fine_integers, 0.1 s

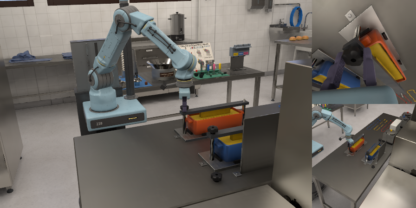R 514 292 135, 0 0 -100, -92 40 0, 34. Base. Camera 1532 -162 533, -90 29 -33, 32 95 -4
51430,29188,13509,17250,-26220,-39,3421,0,0,0

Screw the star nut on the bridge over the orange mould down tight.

51916,29797,13509,10526,-29575,-49,41,-1,-3,-1
